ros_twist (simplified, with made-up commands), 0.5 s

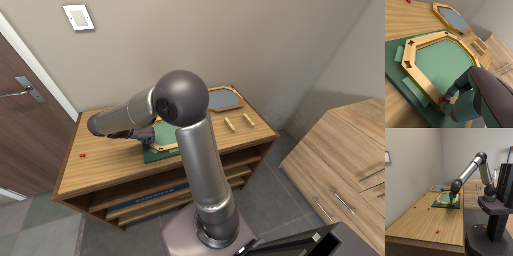R 474 86 68, 2 -6 -100, 10 -99 7, 0, tips 15 36 124, 16 53 125, 7 45 63, -10 43 56, -22 41 51. Base. Camera 11 115 602, 59 -34 -73, -49 -87 0

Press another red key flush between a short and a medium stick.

twist: {linear: {x: -0.001, y: 0.004, z: -0.003}, angular: {x: 0.02, y: 0.01, z: 0.00}}
gripper: {position: 0.001}
thumb: {thumb_x: 0.000, thumb_y: 0.000, thumb_z: 0.000}
index: {index_x: 0.000, index_y: 0.000, index_z: 0.000}
middle: {middle_x: 0.000, middle_y: 0.000, middle_z: 0.000}
ring: {ring_x: 0.000, ring_y: 0.000, ring_z: 0.000}
little: {little_x: 0.000, little_y: 0.000, little_z: 0.000}
cmd_vel: {linear: {x: 0.000, y: 0.000}, angular: {z: 0.000}}
